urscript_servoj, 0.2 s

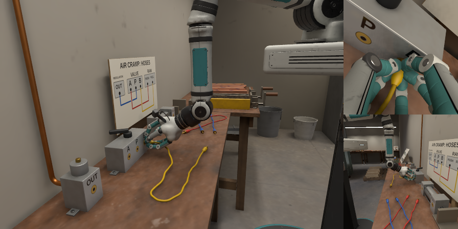R joints -38 68 113 18 -58 109, 551 304 52, 79 29 -55, 16 -95 -27, 8, tips 0 -11 144, 11 -3 144, 4 10 145, -7 13 147, -13 -7 147. Torso joints 812. Base. Camera -13 891 380, 58 -77 -27, -80 -60 -4
servoj([-0.6671, 1.1847, 1.9774, 0.3141, -1.0150, 1.9046])
rq_move(242)
set_thumb([0.000, -0.011, 0.144])
set_index([0.011, -0.003, 0.144])
set_middle([0.004, 0.010, 0.145])
set_ring([-0.007, 0.013, 0.147])
set_little([-0.013, -0.007, 0.147])
set_torso([0.812])
set_base([0.000, 0.000, 0.0000])

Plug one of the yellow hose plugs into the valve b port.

servoj([-0.6644, 1.1827, 1.9776, 0.3163, -0.9984, 1.9018])
rq_move(226)
set_thumb([0.000, 0.005, 0.134])
set_index([-0.012, 0.004, 0.128])
set_middle([-0.009, -0.010, 0.128])
set_ring([0.008, -0.009, 0.129])
set_little([0.012, 0.004, 0.129])
set_base([0.000, 0.000, -0.0001])
